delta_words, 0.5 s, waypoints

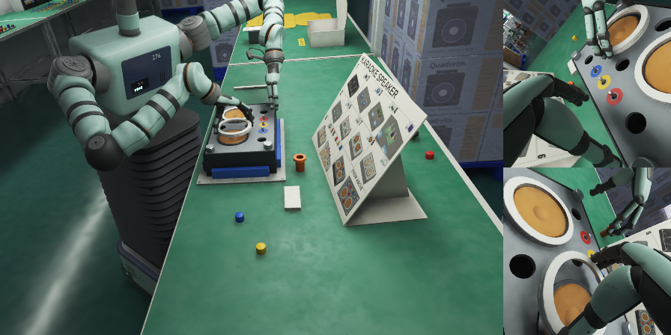R -99 506 1012, 9 99 -8, 87 -4 49, 81, tips 14 -19 99, 18 92 102, 3 92 105. L 22 488 1130, 0 100 -2, 1 2 100, 80, tips 13 8 104, 17 -84 106, 4 -87 106. Base. Camera 612, -5 54 84, 100 9 0

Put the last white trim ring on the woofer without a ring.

R left 1 down 1 near 3 tipaway 0t498502501i500495502m500495501 L left 1 near 3 tipaway 0 open 1t500500500i500498499m500500500 B499509490
